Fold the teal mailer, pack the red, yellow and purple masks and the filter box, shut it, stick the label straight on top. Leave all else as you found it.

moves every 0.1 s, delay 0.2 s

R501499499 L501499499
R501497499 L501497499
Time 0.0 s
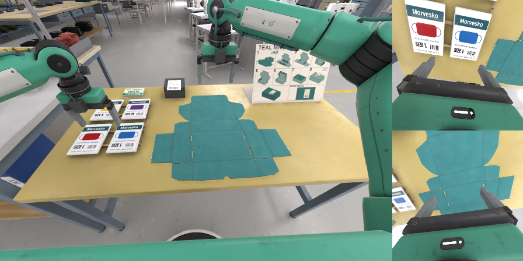C547 R519567375500600499600500503110e594524321 L416586338501600500600499504110e348545276

R501493499e498495501 L501492499e501494502
R501486499e499488501 L501486499e501487502
R501480498e499481501 L501480499e501480502
R501475498e498478501 L501475499e501477502
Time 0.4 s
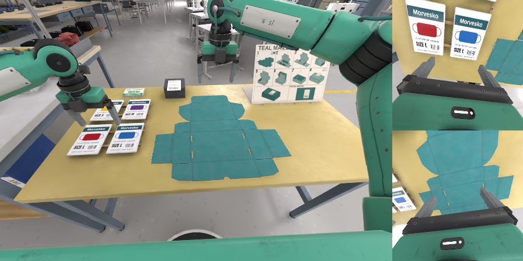C547 R519566375500600499600500503110e594525321 L416585338501600500600499504110e349545276

R501471499e497476501 L501470499e501476502
R501473499e497477501 L501473499e501477502
R501476499e498479501 L501476499e501478502
R501479499e498481501 L501478499e501479502
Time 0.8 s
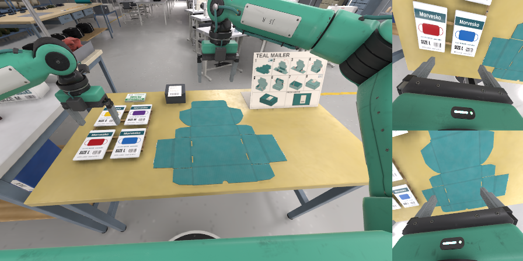C547 R519565375500600499600500503110e594525321 L416584338501600500600499504110e349546276

R501479499e498481501 L501479499e501480502
R501479499e498481501 L501479499e501480502
R501478499e498481501 L501478499e501480502
R501480499e498482501 L501479499e501480502
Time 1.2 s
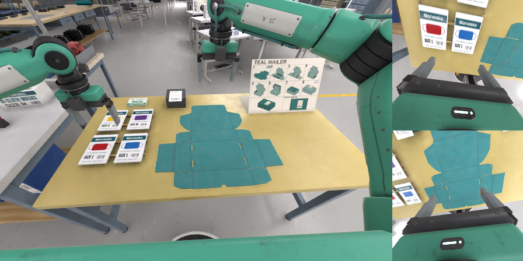C547 R519565375500600499600500503110e594524321 L416584338501600500600499504110e349545276

R501480499e498482501 L501480499e501481502
R501481499e499482501 L501480499e501482502
R501480499e499481501 L501480499e501481502
R501479498e499481501 L501478499e501479502
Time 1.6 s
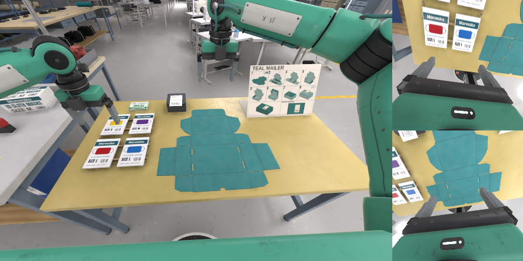C547 R519564375500600499600500503110e594524321 L416584338501600500600499504110e349545276

R501478498e499481501 L501478499e501479502
R501482499e499482502 L501482499e501480502
R501489499e499487502 L501488499e500485501
R501495499
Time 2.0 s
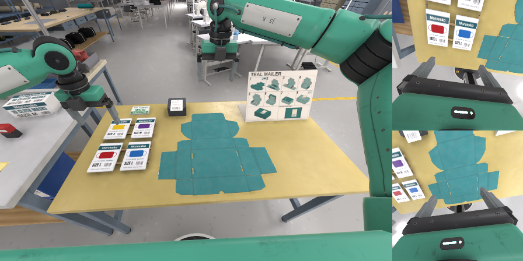C547 R519565375500600499600500503110e594524321 L416584338501600500600499504110e349545276

hold
hold
hold
L501498498
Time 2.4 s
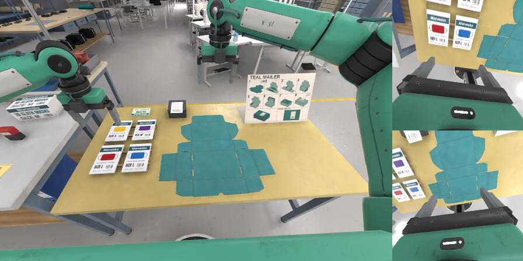C547 R519567375500600499600500503110e594524321 L416586338501600500600499504110e349545276

R506499499
R523499500
R540499501
R549499501
R546499500
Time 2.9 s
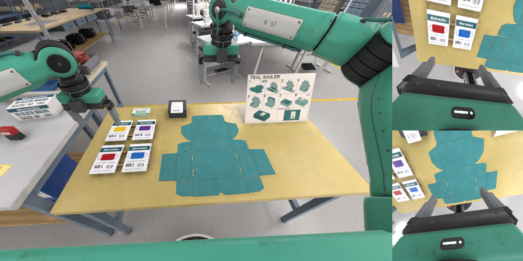C547 R523567375501600499600499503110e597524320 L416586338501600500600499504110e349545275

R527499499
R509499499
hold
hold
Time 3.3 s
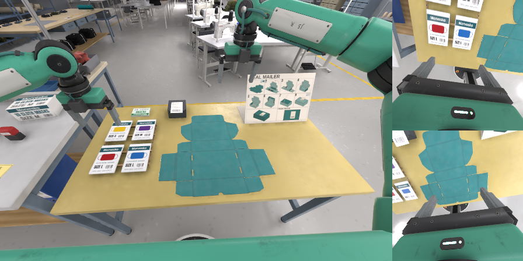C547 R538567376500600500600500503110e608527315 L416586338501600500600499504110e348545276

hold
hold
R502498498
R502498497
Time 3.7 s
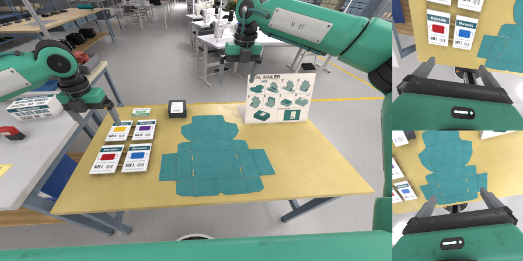C547 R539567376500600499600500503110e609527315 L416586338501600500600499504110e349545275

hold
hold
R501499499
hold
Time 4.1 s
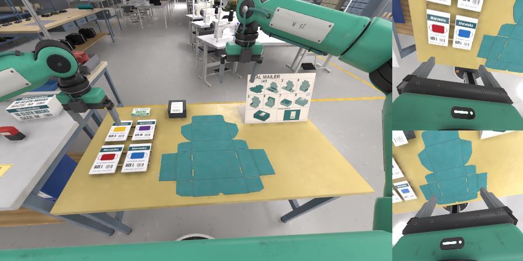C547 R539566375500600499600500503110e609527315 L416586338501600500600499504110e348545276

B499497501
B497488506
B493474513
B490460521
B487449525
B486443528
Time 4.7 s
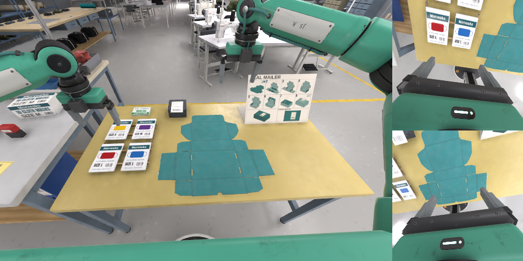C547 R540566375501600499600499503110e611527314 L416586338501600500600499504110e350544275

B486441530
B487443530
B488449526
B490460520
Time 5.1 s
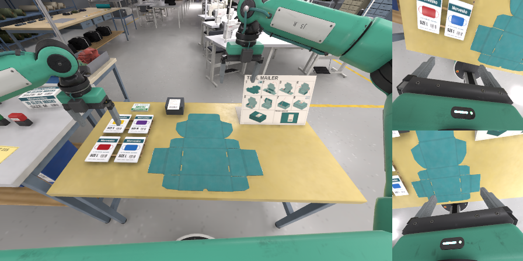C547 R540566375500600499600500503110e608527315 L416585338501600500600499504110e348545276

B493473514
B496487507
hold
hold
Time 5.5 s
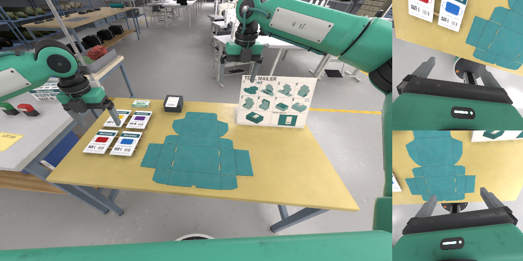C547 R539566375500600499600500503110e608527315 L415585338500600500600500504110e348545275

hold
hold
hold
R501499498
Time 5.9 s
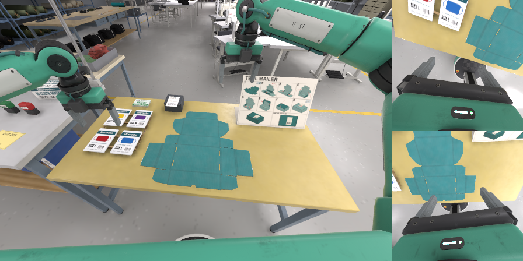C547 R539566375500600499600500503110e609527315 L416586338501600500600499504110e349545275

R498500499500501501500
R493501498500502503500
R489502496499503506500e500503501
R485503495498505509500e501503500
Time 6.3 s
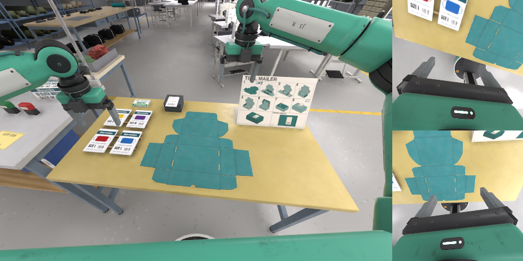C547 R539566375500600499600500502110e609527315 L416586338501600500600499504110e348545276

R480503494498507512500e502504500
R475503493497510515500e503505500
R470502491495512518500e504507500
R466499490493514520500e503508501
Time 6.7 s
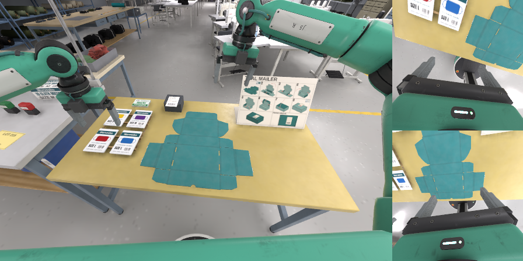C547 R534568374490600498599510497110e609528315 L416586338501600500600499504110e348545276

R463496489491516522500e504507500
R461491488488518524500e504507500
R459487488484521525500e504508500
R460481489481523527500e506509499
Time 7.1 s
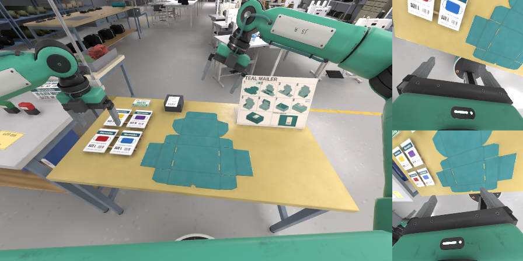C547 R518568370460592494589537474110e611530314 L416586338501600500600499504110e348545275

R462476492477525528500e507511499
R465471496473527529500e507512499
R469467501469528529500e507513499
R476466506464529530500e508512498
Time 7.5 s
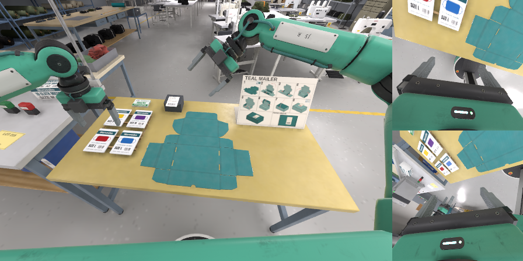C547 R501561367427568492557553437110e614533313 L416586338501600500600499504110e348545276

R484465513460529530500e509513497
R492468520457530530500e509514497
R501473527454530530500e507514498
R509480532451530530500
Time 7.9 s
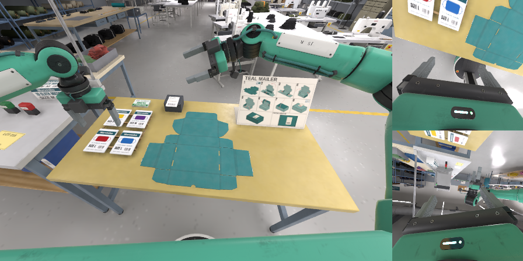C547 R490548370405530503504524403110e618537312 L416586338501600500600499504110e348545276

R518491536450530530500
R525503537449530529500
R532516536448530529500
R537529533448530528500
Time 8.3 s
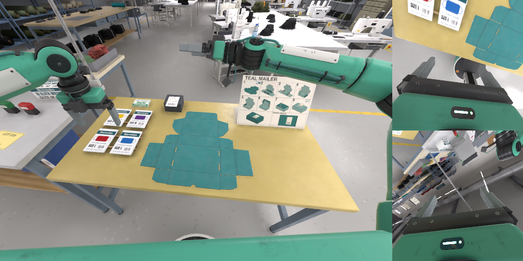C547 R493540383407502536468451419110e622541310 L416586338501600500600499504110e348545276

R541542526449531527500
R543551517451532524500
R544559507452533522500e508510495
R544564498453534521500e506507496
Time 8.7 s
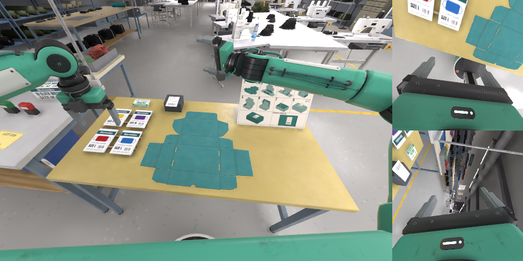C547 R508551397430508571480402491110e625546308 L416586338501600500600499504110e348545276

R545569492454535520500e503509498
R544571489455538521500
R541571487456539520500
R536567486459539519500
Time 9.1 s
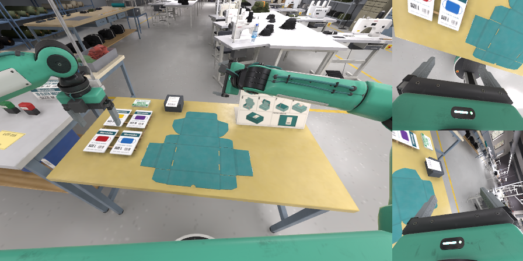C547 R527578398461544580524420556110e629550306 L416586338501600500600499504110e348545276

R530561485463539518500
R525555481467537515500
R521548477469534512500e494522504
R517541475471531509500e493522504
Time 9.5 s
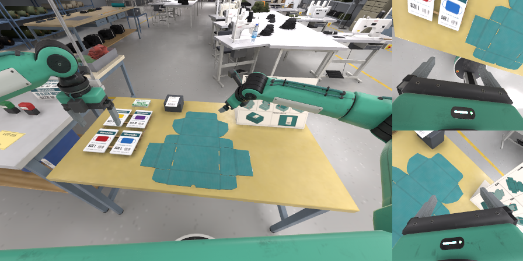C547 R542607392483579559576472559110e628558306 L416586338501600500600499504110e348545276

R513535475474528507500e494519503
R510528476478524505500e495515502
R508523478481520503500e495514502
R506518480484516502500e495512502
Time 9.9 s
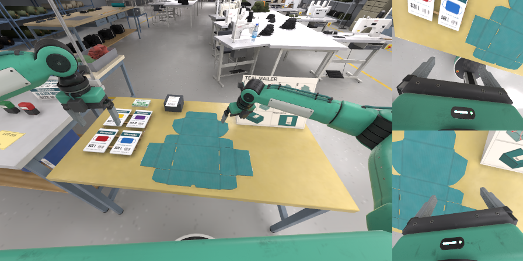C547 R549625382490596527597504522110e626567307 L416585338501600500600499504110e348545276

R504513484487513502500e496511501
R503508488490510501500
R502505491494506500500
R501502495497503500500
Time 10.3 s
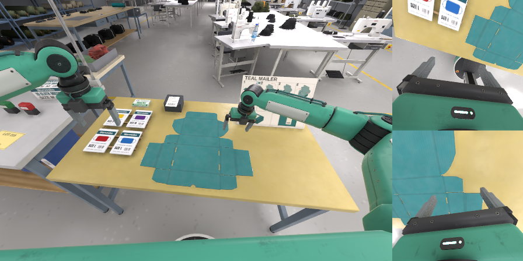C547 R551633374490599506599510495110e625572307 L416586338501600500600499504110e348545276

hold
hold
hold
hold
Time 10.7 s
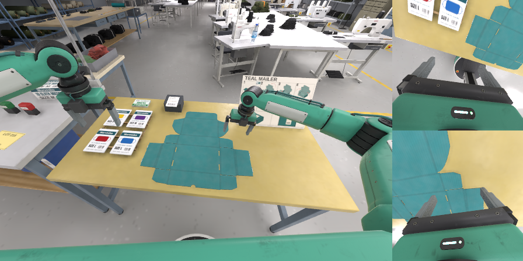C547 R552635372490599501599510489110e625573307 L416586338501600500600499504110e348545276

R500499500
R499499500
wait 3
R499504499501500500477 L509511508500501499492
R499509499501500500460 L517524519500502499481
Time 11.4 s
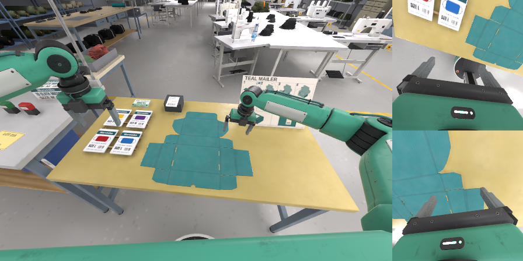C547 R551635372490599501599510489110e625573307 L416586338501600500600499504110e348545276

R498513500500500500460 L525535528500503499500
R498515500500500500460 L529540532500503498488
R498516499500499500478 L532544535500503497500
R499516499500499500492 L533545536501503497487e528517537
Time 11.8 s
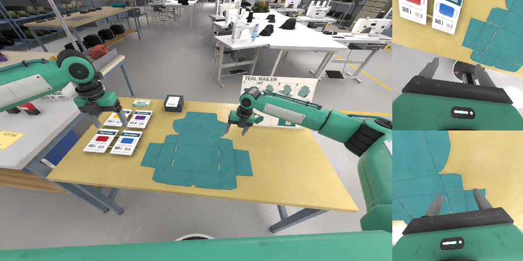C547 R551638372490599501599510489069e624575308 L422595346502600500600498501091e353547283

R499517499 L534547536501504497500e531519537
R500518499 L533546537501504497488e534519536
R500516499 L533547537501503497500
R500514499 L533547537501503498489
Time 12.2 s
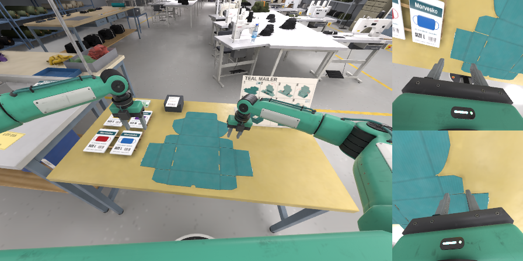C547 R550646372490599501599510490041e623578308 L435614360505600499600495496066e364555298

R499512499 L532548535501503498500
R500513499 L529549531501503498497
R500511499 L521549523501502498500e533526517
R499509499 L513546514
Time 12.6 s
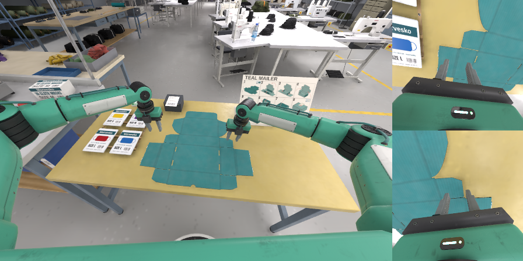C547 R550652372490599501599510490041e622581307 L448633376508600498599492491043e380564311

R499507499 L506538506
R499506499 L502528501
R500506499 L500518499501500499500
R500508499 L500512499
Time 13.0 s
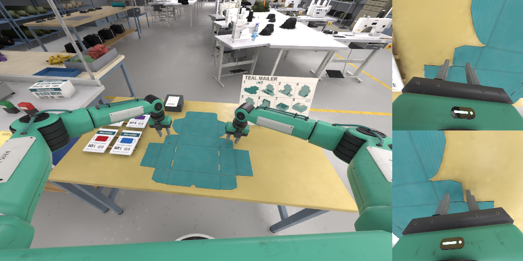C547 R550656372490599501599510490041e621583307 L455653383510600498599490490040e390574316

R500507499 L499508499
R499506499 L500505499
R500504499
L500504499
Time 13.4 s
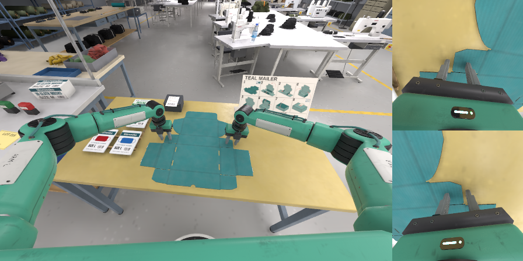C547 R550659372490599501599510490041e620584307 L455659383510599499599490489040e391578316

hold
hold
R497503498e498499501 L504503499
R494502498500501501500 L509502500
R492501498 L511501499500501499500
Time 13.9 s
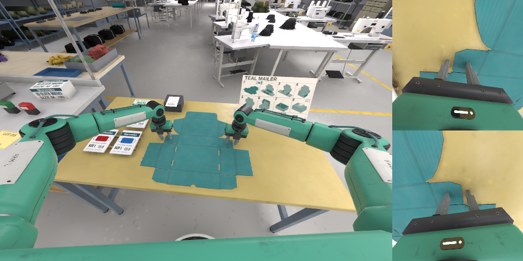C547 R550660373490600501599510490040e620585308 L455659384510600499599490489040e392578316

R490500498 L511500499
R492497498 L507497499
R494493498 L505493499
R494487499 L505488498
